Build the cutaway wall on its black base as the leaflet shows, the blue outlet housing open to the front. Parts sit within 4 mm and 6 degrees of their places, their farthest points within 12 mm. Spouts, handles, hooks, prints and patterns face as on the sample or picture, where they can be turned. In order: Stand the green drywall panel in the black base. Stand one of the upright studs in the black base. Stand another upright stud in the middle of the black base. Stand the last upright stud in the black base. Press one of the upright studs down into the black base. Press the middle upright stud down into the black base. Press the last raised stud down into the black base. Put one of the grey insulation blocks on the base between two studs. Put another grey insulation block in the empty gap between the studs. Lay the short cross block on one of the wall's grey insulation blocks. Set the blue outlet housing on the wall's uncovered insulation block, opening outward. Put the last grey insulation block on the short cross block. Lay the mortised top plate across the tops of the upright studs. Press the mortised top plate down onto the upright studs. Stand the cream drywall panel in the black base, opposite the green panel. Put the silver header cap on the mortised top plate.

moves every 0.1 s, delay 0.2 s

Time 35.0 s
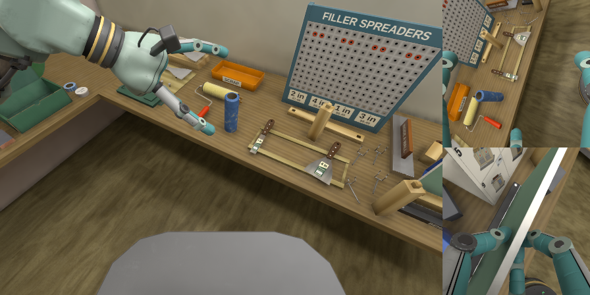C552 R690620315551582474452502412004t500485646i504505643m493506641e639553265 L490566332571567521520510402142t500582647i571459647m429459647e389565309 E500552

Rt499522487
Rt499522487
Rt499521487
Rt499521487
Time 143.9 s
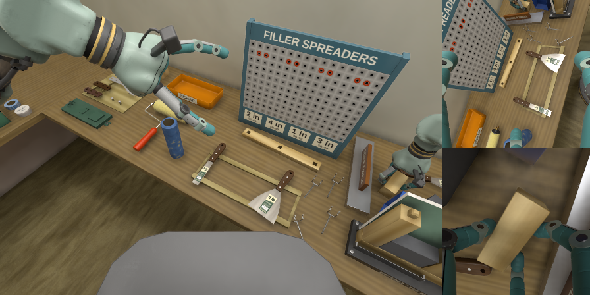C552 R648668344506600493437509577045t500465646i523516645m477516645e625578287 L490567332571567521520510402142t500582647i571459647m429459647e390565309 E500552

hold
hold
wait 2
R498498499
R497498500
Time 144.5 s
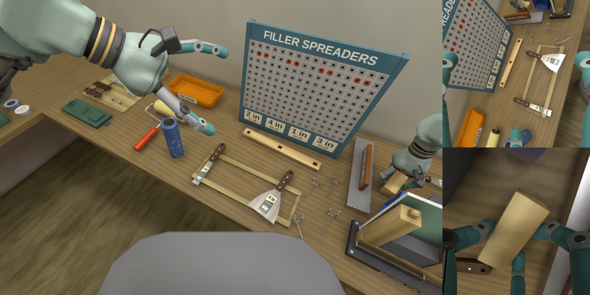C552 R648668344506600493437509577043t500465647i522516645m479516645e625578287 L490567332571567521520510402142t500582647i571459647m429459647e390565309 E500552

hold
hold
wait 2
R499490498e500492502
R499481498e504487500
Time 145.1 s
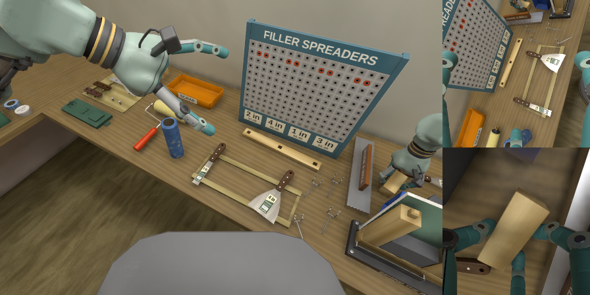C552 R648668344506600493437509577043t500465647i522516645m479516645e625578287 L490567332571567521520510402142t500582647i571459647m429459647e390565309 E500552

R499470499500498499500
R498463500500495499500
R497459501501489499500
R496458501501483499500
